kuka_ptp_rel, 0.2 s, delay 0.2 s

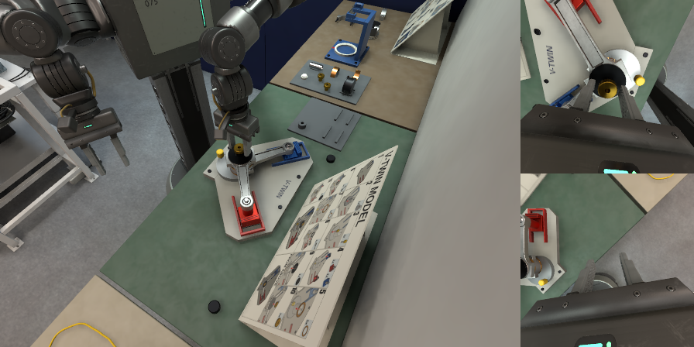R joints 131 52 -120 140 -73 -6 -1, 453 -336 199, 41 -3 -91, -8 -100 0, 44. L joints 109 -7 -112 84 -68 21 -65, 509 -33 119, 0 0 -100, -92 -40 0, 43. Torso joints 725. Base. Camera 984 -255 705, -51 31 -81, 55 84 -3

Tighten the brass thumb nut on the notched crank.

R: PTP_REL {A1 -0.08, A2 -0.04, A3 -0.01, A4 -0.09, A5 0.03, A6 -0.04, A7 -0.05}
L: PTP_REL {A1 -0.57, A2 -0.09, A3 0.68, A4 -0.65, A5 -1.09, A6 -0.39, A7 21.40}
